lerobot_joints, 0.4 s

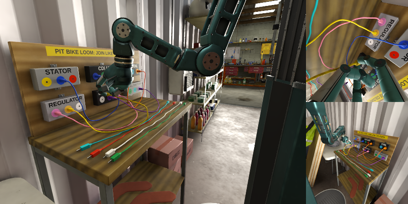R joints -19 10 107 -6 -111 44, 516 54 143, 66 -34 -66, 59 -31 75, 20, tips 0 29 105, 9 5 149, -14 8 152. Torso joints 806. Base. Camera 203 560 267, 25 -93 -27, -97 -25 -2
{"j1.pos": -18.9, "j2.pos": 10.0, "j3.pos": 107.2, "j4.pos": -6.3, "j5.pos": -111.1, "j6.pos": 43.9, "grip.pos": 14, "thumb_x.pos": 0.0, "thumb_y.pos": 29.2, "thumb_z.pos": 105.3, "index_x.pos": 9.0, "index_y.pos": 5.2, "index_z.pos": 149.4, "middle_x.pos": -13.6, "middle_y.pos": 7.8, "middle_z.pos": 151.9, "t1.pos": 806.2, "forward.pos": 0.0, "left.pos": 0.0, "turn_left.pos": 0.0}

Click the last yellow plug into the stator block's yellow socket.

{"j1.pos": -23.7, "j2.pos": 24.4, "j3.pos": 93.9, "j4.pos": -5.9, "j5.pos": -111.2, "j6.pos": 39.1, "grip.pos": 4, "thumb_x.pos": 0.0, "thumb_y.pos": 29.1, "thumb_z.pos": 105.6, "index_x.pos": -5.5, "index_y.pos": -3.2, "index_z.pos": 140.6, "middle_x.pos": 4.8, "middle_y.pos": -2.8, "middle_z.pos": 140.2, "t1.pos": 806.2, "forward.pos": 0.2, "left.pos": 0.0, "turn_left.pos": 0.0}
